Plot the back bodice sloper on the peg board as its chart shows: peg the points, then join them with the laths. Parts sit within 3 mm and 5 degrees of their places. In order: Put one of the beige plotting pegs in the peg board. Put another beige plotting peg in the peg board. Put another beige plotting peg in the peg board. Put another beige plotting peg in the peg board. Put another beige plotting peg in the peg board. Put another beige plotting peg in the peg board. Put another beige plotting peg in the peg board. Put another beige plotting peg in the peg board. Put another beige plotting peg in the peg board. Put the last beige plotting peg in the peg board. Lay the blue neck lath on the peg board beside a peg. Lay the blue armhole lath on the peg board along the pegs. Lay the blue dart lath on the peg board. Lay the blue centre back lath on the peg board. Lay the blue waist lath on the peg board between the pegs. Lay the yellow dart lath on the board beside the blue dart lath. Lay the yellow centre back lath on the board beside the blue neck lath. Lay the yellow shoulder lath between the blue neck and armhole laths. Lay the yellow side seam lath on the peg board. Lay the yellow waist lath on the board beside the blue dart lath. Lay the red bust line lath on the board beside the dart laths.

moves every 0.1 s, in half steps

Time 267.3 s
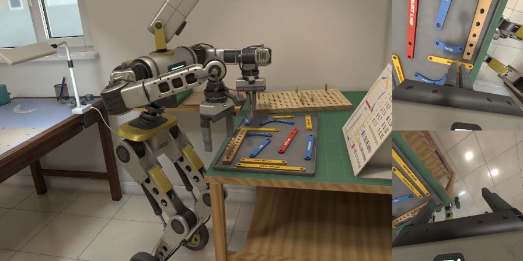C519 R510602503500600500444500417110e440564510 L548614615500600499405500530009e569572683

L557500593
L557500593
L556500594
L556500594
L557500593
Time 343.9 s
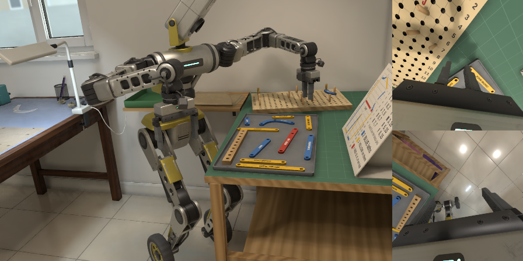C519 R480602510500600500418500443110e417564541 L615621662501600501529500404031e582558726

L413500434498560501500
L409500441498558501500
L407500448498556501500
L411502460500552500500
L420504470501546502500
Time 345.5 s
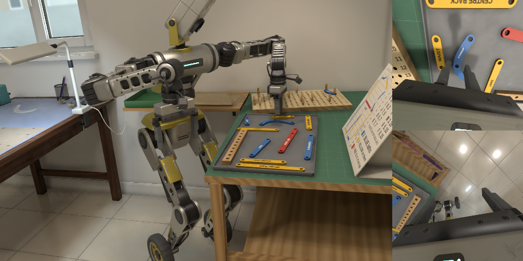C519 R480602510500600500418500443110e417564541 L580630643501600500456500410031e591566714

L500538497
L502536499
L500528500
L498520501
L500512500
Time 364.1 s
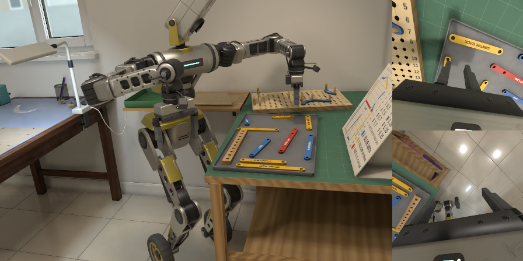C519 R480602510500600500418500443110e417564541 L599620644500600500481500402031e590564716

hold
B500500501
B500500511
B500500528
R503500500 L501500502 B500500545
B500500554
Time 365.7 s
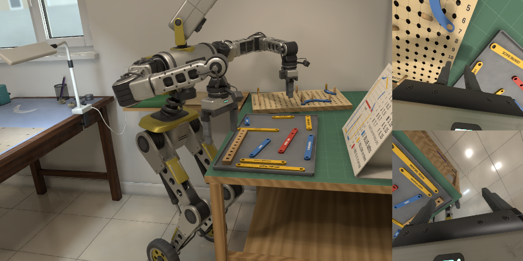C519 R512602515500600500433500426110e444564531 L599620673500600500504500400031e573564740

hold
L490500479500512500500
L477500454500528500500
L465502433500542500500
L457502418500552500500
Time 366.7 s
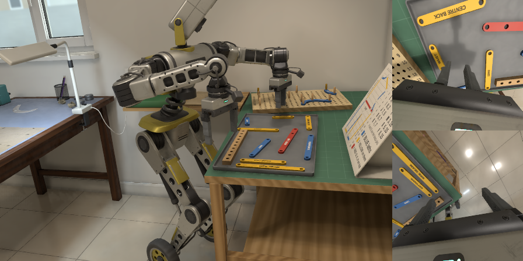C519 R512602515500600500433500426110e444564531 L580620636500600500431501428031e591580708

L451502405498558501500e518504391
L451502405498558501500e511494392
L453500406498558501500e502494394
L453500406500558500500e498480398
L453502406499558498500e489476397
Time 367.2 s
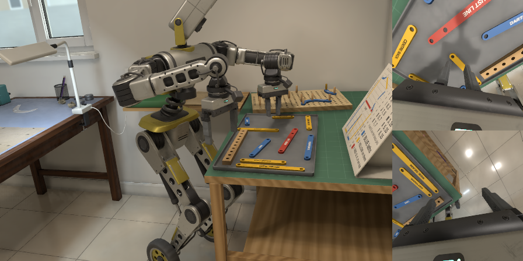C519 R512602515500600500433500426110e444564531 L569620612500600501404500470031e593579678

L451502405497558500500
L451502408498558501500
L453500406498556501500
L455500410498554501500
L457502418498550501500
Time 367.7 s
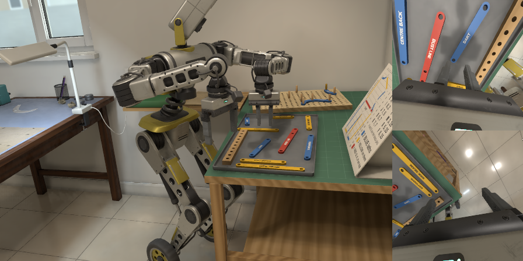C519 R512602515500600500433500426110e444564531 L555621584500600501404499529031e585576651

L464506429499544498500
L473518447499534498500
L482528463498524501500
L492534481498512501500
L496530493
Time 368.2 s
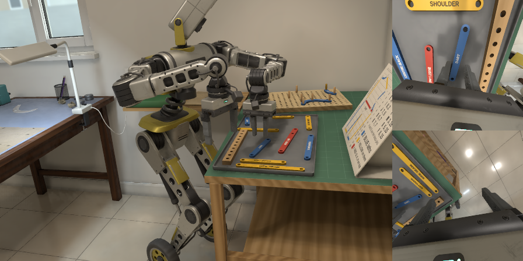C519 R512602515500600500433500426110e444564531 L549627573500600500414500551031e577577639

L499516498
hold
hold
L500500500500502500500
hold
L500500500500500500500
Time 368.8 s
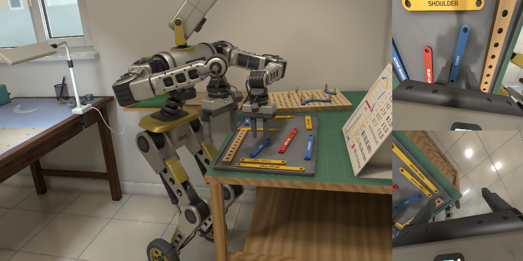C519 R512602515500600500433500426110e444564531 L549628573500600500414500552031e576578639

hold
hold
L500516500
L499532498
L499540498
L500536500
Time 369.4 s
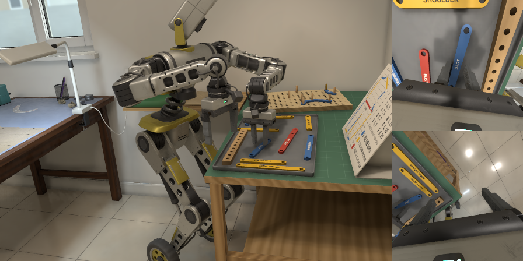C519 R512602515500600500433500426110e444564531 L549635573500600500414500551031e576580639

L498530501
L500522500
hold
hold
L500500500500500500469
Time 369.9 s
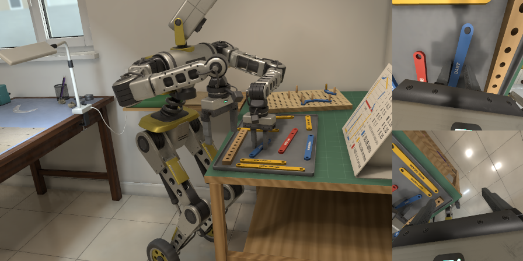C519 R512602515500600500433500426110e444564531 L549639573500600500414500551031e575583640

hold
hold
hold
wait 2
L500476500
L501450502
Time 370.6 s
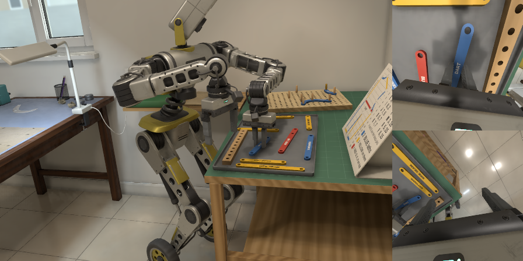C519 R512602515500600500433500426110e444564531 L549635573500600500414500551020e576582640

L506426510500498500500
L512418524500492500500
L530436548500480500500
L543464573500472500500
L551484588501466502500
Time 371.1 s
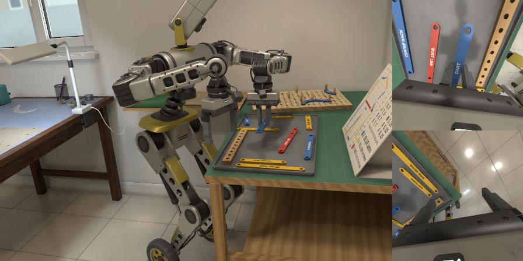C519 R512602515500600500433500426110e444564531 L556620585500600499407501537020e584574649

L553496591501464502500
L554502593503464500500
L554502593503464500500
L553500591500464500500
L552502592500466500500
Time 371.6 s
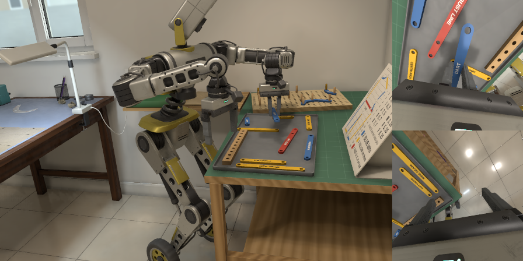C519 R512602515500600500433500426110e444564531 L569619608500600499400500506020e594575676

L552502592503466500500
L552500592503464500500
L550500594500464500500
L547500596500464500500
L544500596501464502500
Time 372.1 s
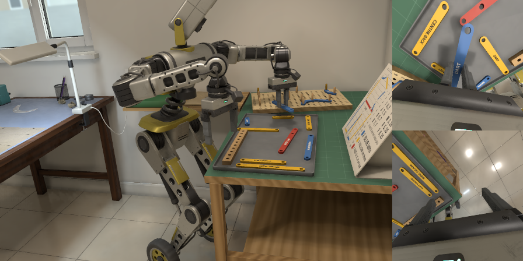C519 R512602515500600500433500426110e444564531 L584619637500600499405500469020e592574706

L540500597503466500500
L534500599502466499500
L530500601500464500500
L525500602500464500500
L519500604500466500500
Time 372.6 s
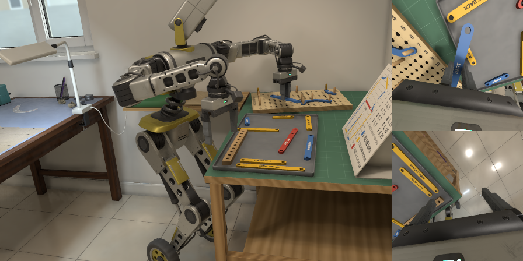C519 R512602515500600500433500426110e444564531 L592620665500600499421500439020e579567733

L512500605500466500500
L507500604501464502500
L502500605503464500500
L499500605502466499500e409468556
L495500603500466500500e408472546
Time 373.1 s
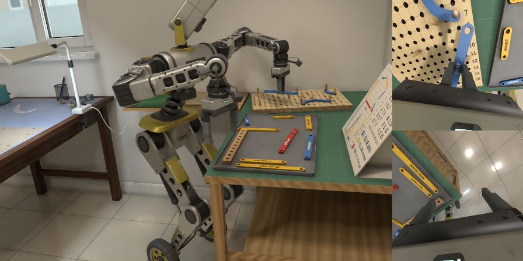C519 R512602515500600500433500426110e444564531 L592620694500600500445500416020e555557753

L493500600500466500500e410476536
L491500591500468500500
L489498580500472500500
L491500567501478502500
L492502556501482502500
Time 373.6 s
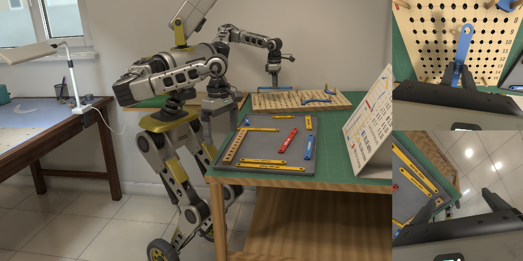C519 R512602515500600500433500426110e444564531 L590620716500600500469500405020e534551759

L495510538502488499500
L497516521502494499500
L499512508
L500504503500498500500
L500500500
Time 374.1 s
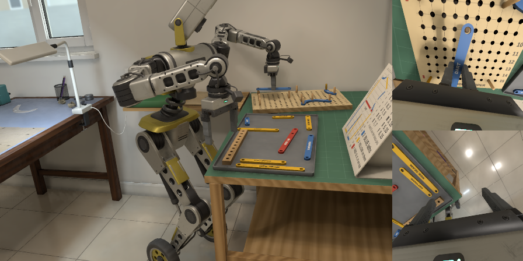C519 R512602515500600500433500426110e444564531 L589622721500600500474500404020e531550760

hold
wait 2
L502504499
L503510497
L503516500
L501520502500502500500e506510500
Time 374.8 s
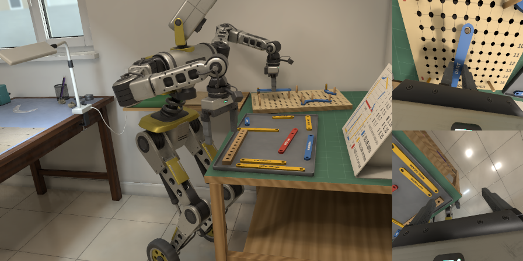C519 R512602515500600500433500426110e444564531 L590624720500600500474500404020e532550759

L500530500
L500536500500500500500
L500538500
L500532500
L500518500
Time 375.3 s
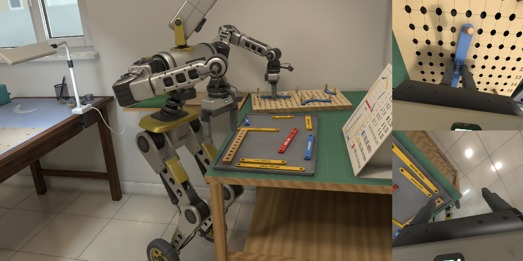C519 R512602515500600500433500426110e444564531 L590632720500600500473500404020e535552759

L500506500
hold
hold
L500500500500500500510
hold
hold
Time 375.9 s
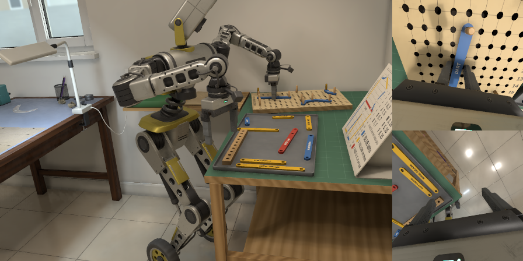C519 R512602515500600500433500426110e444564531 L590634720500600500473500404030e535552759

hold
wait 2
L500474500
L499450496500502500500
L501442473500508500500e498502501
L506446445500516500500
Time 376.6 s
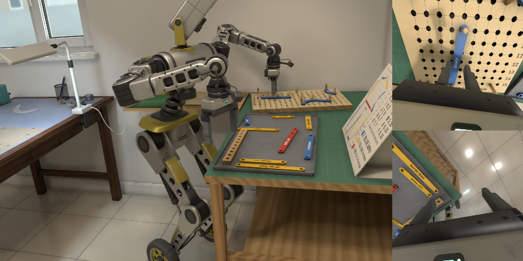C519 R512602515500600500433500426110e444564531 L590625718500600500471500404030e534551759

L510468419500524500500
L510490400500530500500
L511500392498534501500
L511502389498534501500
L510502390500532500500
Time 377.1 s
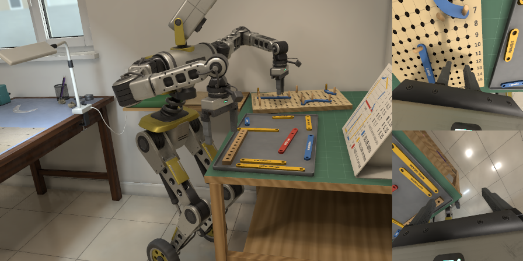C519 R512602515500600500433500426110e444564531 L593621691500600500445500416030e556557753

L507500390500532500500
L504500390500534500500
L504500390500534500500
L502500391500532500500
L501500389499532498500
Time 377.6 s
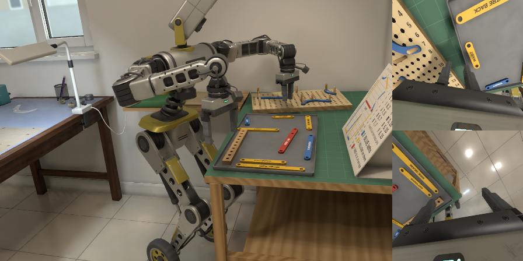C519 R512602515500600500433500426110e444564531 L594621661500600501422500438030e581568731

L498500389499534498500e557526397
L498500389500534500497e547520395
L497500390500534500500e538516393
L497502390498532501500
L497500390497532500500
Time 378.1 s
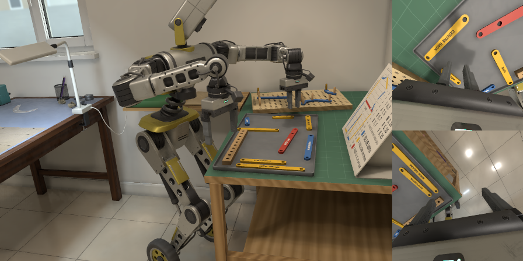C519 R512602515500600500433500426110e444564531 L594621631499600501406500465027e593574702

L494500390499534498500
L494500390499534498500
L497500390500534500500
L497500390499532498500
L497500390497532500500
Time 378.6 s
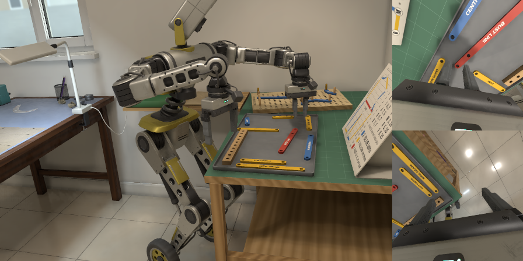C519 R512602515500600500433500426110e444564531 L593621600500600501400500496027e593575671

L498500392497534500500
L498500395499532498500
L499500402499530498500
L499504412499526498500
L499516433497520500500
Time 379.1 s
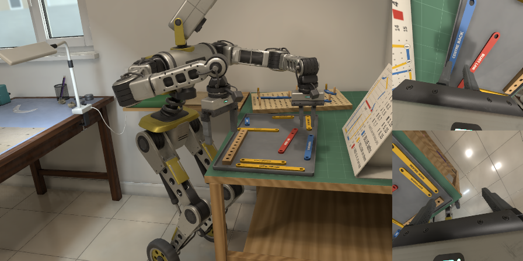C519 R512602515500600500433500426110e444564531 L592621573500600501403500525027e580571643

L500528453497514500500
L502534475499508498500
L502532490
L503518497
hold
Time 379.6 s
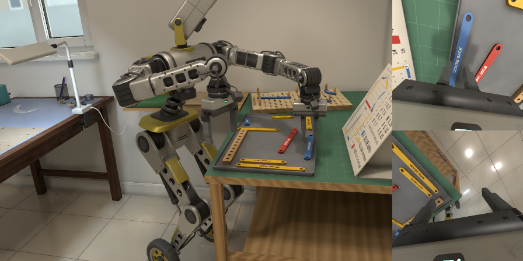C519 R512602515500600500433500426110e444564531 L592628566500600500405500532027e574573635

L500500500
hold
hold
L500516500500500500486
L501532502500500500473
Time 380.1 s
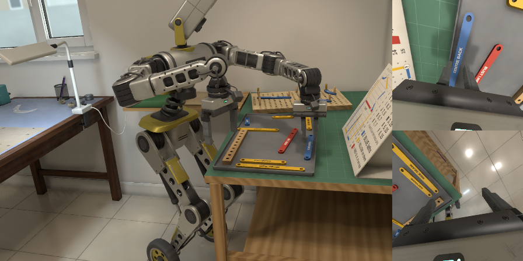C519 R512602515500600500433500426110e444564531 L592630566500600500405500532027e574574636

L500536503
L500532503
L500526500
L500516500
L495506504
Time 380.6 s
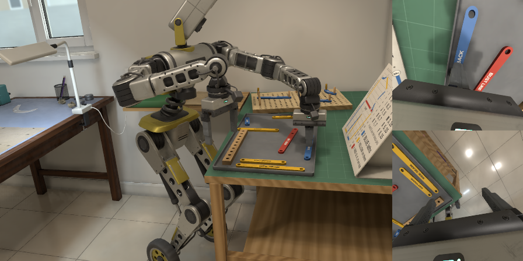C519 R512602515500600500433500426110e444564531 L592637566500600500405500532000e573577636

L492504509
L491504511
L491504511
L491504511
L492502509500500500510
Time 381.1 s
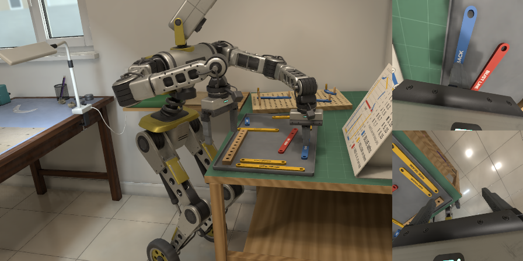C519 R512602515500600500433500426110e444564531 L590637568500600500405500532000e576578639

L495490507501500502507
L498478501501500502528
L503468497
L503472497
L503482497
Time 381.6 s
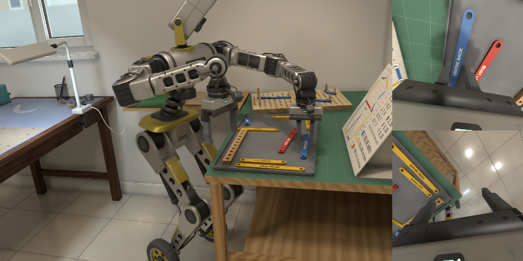C519 R512602515500600500433500426110e444564531 L590632569500600500405500532031e577576640

hold
hold
hold
hold
L498520501
L497538503500498500500
